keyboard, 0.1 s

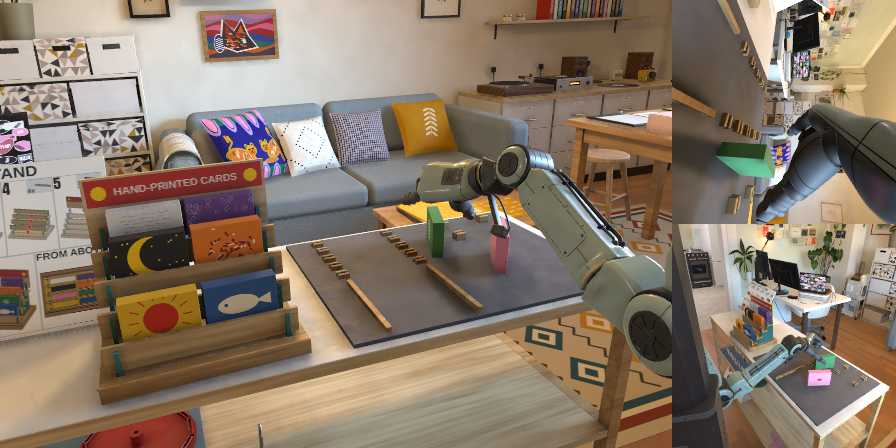R 198 357 1036, 9 60 79, -95 -18 25, 83, tips 19 -13 147, 19 125 148, 8 52 90, -13 48 79. Base. Camera 469, -1 35 94, 100 4 0

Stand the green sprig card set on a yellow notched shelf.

> a1 r2 w2 k3 e4 j3
